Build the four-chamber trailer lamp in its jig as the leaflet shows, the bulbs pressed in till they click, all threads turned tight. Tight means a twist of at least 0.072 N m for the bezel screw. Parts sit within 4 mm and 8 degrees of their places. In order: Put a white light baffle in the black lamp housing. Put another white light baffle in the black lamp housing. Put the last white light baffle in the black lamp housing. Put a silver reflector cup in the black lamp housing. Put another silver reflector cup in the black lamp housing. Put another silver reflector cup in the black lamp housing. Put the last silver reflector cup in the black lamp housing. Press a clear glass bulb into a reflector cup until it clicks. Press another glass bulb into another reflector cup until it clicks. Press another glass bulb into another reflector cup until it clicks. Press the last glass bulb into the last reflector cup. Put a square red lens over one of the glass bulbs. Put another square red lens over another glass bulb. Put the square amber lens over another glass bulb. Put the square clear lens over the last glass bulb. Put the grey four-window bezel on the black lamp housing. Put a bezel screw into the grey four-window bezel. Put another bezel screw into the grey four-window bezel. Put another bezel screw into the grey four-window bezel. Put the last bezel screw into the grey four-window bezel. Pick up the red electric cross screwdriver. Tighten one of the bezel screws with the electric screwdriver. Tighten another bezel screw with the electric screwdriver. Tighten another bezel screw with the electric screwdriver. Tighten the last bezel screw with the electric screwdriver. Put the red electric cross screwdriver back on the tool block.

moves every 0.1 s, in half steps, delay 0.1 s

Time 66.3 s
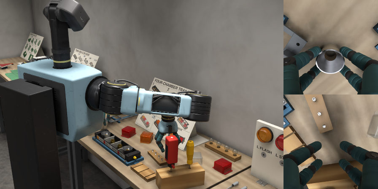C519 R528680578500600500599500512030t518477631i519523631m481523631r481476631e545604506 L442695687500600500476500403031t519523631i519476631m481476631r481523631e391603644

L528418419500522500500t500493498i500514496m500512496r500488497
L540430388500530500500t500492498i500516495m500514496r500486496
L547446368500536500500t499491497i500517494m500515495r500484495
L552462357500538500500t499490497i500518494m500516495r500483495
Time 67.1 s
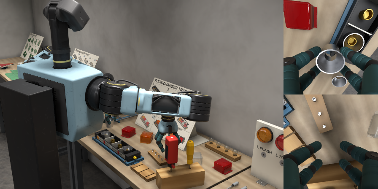C519 R528680578500600500599500512030t518477631i519523631m481523631r481476631e545604506 L456680654500600502447501415031t519523631i519476631m481476631r481523631e386591644

L554508349498542500500
L554518351498540500500
L552522357500540500500
L545524374500534500500
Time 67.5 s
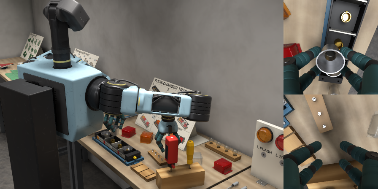C519 R528680578500600500599500512030t518477631i519523631m481523631r481476631e545604506 L465681631500600501429501429031t519523631i519476631m481476631r481523631e396590644

L536524398500528500500
L522516433498518498500
hold
hold
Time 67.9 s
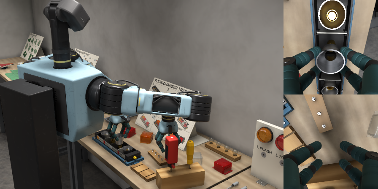C519 R528680578500600500599500512030t518477631i519523631m481523631r481476631e545604506 L471684617500600502420501440031t519523631i519476631m481476631r481523631e408593641

hold
hold
hold
L500516500500500502500e514504495
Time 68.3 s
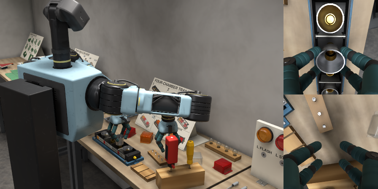C519 R528680578500600500599500512030t518477631i519523631m481523631r481476631e545604506 L471685615501600501419501441031t519523631i519476631m481476631r481523631e408593641

L500532500
L500548500
L498550500t500492498i500513496m500512496r500487496
L498540498t500497499i500504499m500504499r500496499
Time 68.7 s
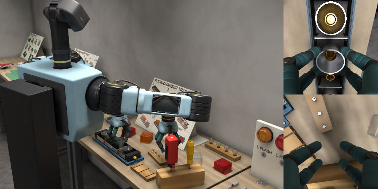C519 R528680578500600500599500512030t518477631i519523631m481523631r481476631e545604506 L471690615499600501419500441031t519523631i519476631m481476631r481523631e410595640

L498524498t500501500i500499500m500499500r500501500
Lt500503500i500497500m500497500r500503500
Lt500504500i500497500m500497500r500504500
hold
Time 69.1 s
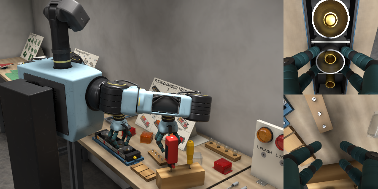C519 R528680578500600500599500512030t518477631i519523631m481523631r481476631e545604506 L471694615500600501419500441035t519525631i519474631m481474631r481525631e412598639

Lm500497500
Lt500503500i500497500r500503500
Li500496500r500504500
L498496500t500504500m500496500
L496476500t500504501r500505501
L494456502t500509501i500491501m500491501r500510501
L479448519500496500500m500493501
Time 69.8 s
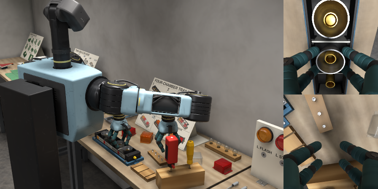C519 R528680578500600500599500512030t518477631i519523631m481523631r481476631e545604506 L471694615500600501419500441037t519526630i519473631m481473631r481526630e411597639

L462454540500492500500t500503500i500497500m500497500r500503500
L438470567500486500500
L419484588500482500500m500501500
L406494601500480500500i500501500r500499500
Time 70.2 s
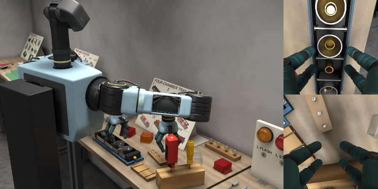C519 R528680578500600500599500512030t518477631i519523631m481523631r481476631e545604506 L467686620500600501421500438051t519533631i519466631m481466631r481534631e404593642

L400496607500480500500
L400496607500478500500
L400496605500478500500
L400496607500478502500e394510494
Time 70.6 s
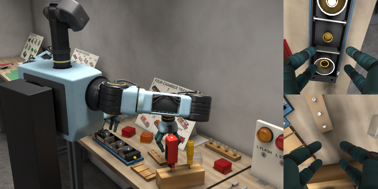C519 R528680578500600500599500512030t518477631i519523631m481523631r481476631e545604506 L453685636500600500428500430050t519533631i519467631m481467631r481533631e387592645

L400494607500478502500e403508487
L400494607500478502500
L404496603502480500500
L417496590502482500500
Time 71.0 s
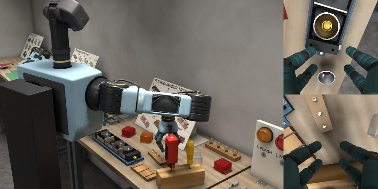C519 R528680578500600500599500512030t518477631i519523631m481523631r481476631e545604506 L439685650500600500436500423050t519533631i519467631m481467631r481533631e370593643

L432496570502486500500
L455496546
hold
L492498508
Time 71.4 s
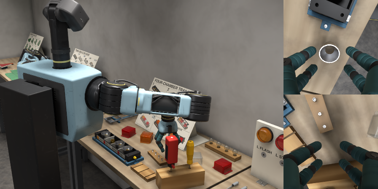C519 R528680578500600500599500512030t518477631i519523631m481523631r481476631e545604506 L426684665501600500444500417050t519533631i519467631m481467631r481533631e362593640

hold
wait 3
L500498498
L502498498
hold
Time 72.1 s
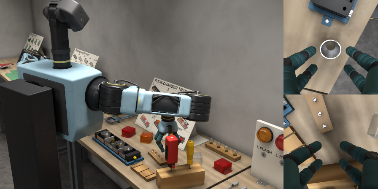C519 R528680578500600500599500512030t518477631i519523631m481523631r481476631e545604506 L425684666500600500444500417050t519533631i519467631m481467631r481533631e361593640

hold
hold
hold
L498524496
L500548496
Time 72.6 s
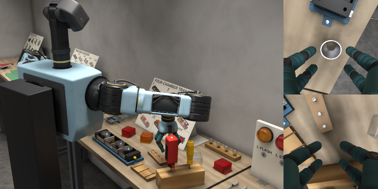C519 R528680578500600500599500512030t518477631i519523631m481523631r481476631e545604506 L425684666500600500444500417050t519533631i519467631m481467631r481533631e361593640

L500566498
L500568498t500495500i500505500m500505500r500495500
L498550498e516528503
L498530496t500495500i500505500m500505500r500495500
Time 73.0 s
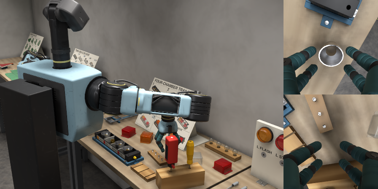C519 R528680578500600500599500512030t518477631i519523631m481523631r481476631e545604506 L425692666500600500444500417048t519532631i519468631m481468631r481532631e365596641

Lt500495500i500505500m500505500r500495500
Lt500495500i500505500m500505500r500495500
Lt500495500i500505500m500506500r500495500
Lt500498500i500502500m500502500r500498500
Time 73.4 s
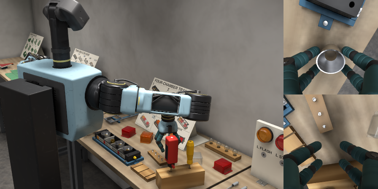C519 R528680578500600500599500512030t518477631i519523631m481523631r481476631e545603506 L425696666500600500444500417036t519526631i519473631m481473631r481527631e365599641

Lt500497499i500507498m500507498r500493498
Lt500493498i500513496m500513496r500487496
L500494498t500489497i500518494m500518494r500482494
L507474490500502500500i500516495r500483495
L517448481500504500500m500516495
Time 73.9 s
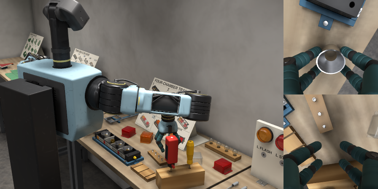C519 R528680578500600500599500512030t518477631i519523631m481523631r481476631e545603506 L425696666500600500444500417031t519524631i519476631m481476631r481524631e365599641

L536424460500510500500
L555412439500516500500t499491497
L577420418500522500500
Re500502502 L591438403500526500500e559476515
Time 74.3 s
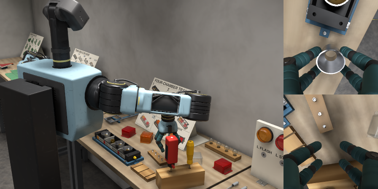C519 R528680578500600500599500512030t518477631i519523631m481523631r481476631e545603506 L431685660500600501440501420030t519523630i519477631m481476631r481524631e364596641

L600462395500528500500
L604480392500528500500
L602500389498528500500
L598514391498528500500
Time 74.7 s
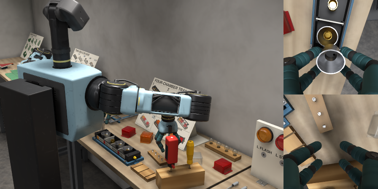C519 R528680578500600500599500512030t518477631i519523631m481523631r481476631e545604506 L444679647500600501430501428030t519523630i519477631m481476631r481524631e374593644

L583528406498524500500
L566534428500520500500
L541526454
L519516475500506498500
